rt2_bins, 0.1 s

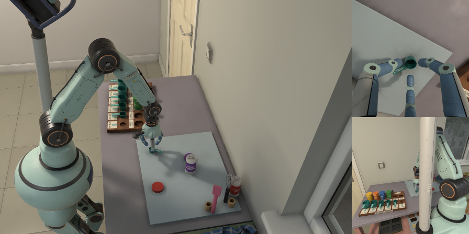R 386 76 60, 0 0 -100, 6 100 0, 40, tips 0 -28 147, 24 14 147, -24 14 147. Base. Camera 223 -1117 1344, 17 72 -67, 98 -19 4

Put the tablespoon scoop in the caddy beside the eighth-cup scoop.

0 128 128 122 128 128 128 183 128 128 128 128 128 128 128 128 128 128 128 128
